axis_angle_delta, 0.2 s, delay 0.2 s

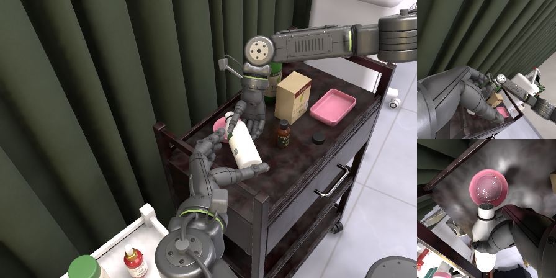R 616 34 802, -13 95 -30, -5 -31 -95, 40, tips 18 10 105, 17 63 105, 2 62 110, -11 61 102, -24 51 92. L 489 226 1013, -26 -95 -18, -97 26 -1, 80, tips 13 7 104, 18 -86 105, 4 -86 105, -11 -86 102, -23 -84 88. Camera 296 541 1440, 42 -53 -73, -83 -55 -8

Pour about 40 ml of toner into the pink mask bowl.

right position: 0.0 0.0 0.0; rotation: 0.44 0.90 0.03 0.1; gripper: 2.5; thumb: -0.1 4.0 -1.3; index: 0.0 -1.7 -0.5; middle: 0.2 -2.5 -1.0; ring: 0.1 -0.4 -0.1; little: 0.0 0.0 0.0
left position: 0.0 0.0 0.0; gripper: 8.0; thumb: 0.0 0.1 0.1; index: 0.0 0.0 0.0; middle: 0.0 0.0 0.0; ring: 0.0 0.1 0.0; little: 0.0 -0.1 -0.1
